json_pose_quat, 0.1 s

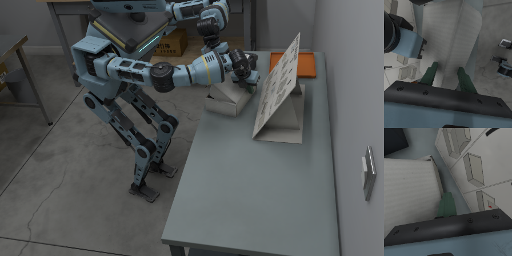R 679 25 859, 9 39 -92, 100 -3 8, 0. L 545 20 938, 27 0 -96, -96 -1 -27, 49. Base. Camera 1242 -1313 1832, -44 65 -62, 87 49 -10
{"right": {"position": [0.679, 0.025, 0.859], "rotation": [0.110, -0.696, -0.688, -0.172], "gripper": 0.000}, "left": {"position": [0.545, 0.020, 0.938], "rotation": [0.097, -0.705, 0.696, -0.098], "gripper": 0.049}, "base": [0.000, 0.000, 0.000]}

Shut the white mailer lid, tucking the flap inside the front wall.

{"right": {"position": [0.679, 0.025, 0.858]}, "left": {"position": [0.551, 0.019, 0.934], "rotation": [0.170, -0.691, 0.682, -0.170], "gripper": 0.042}}
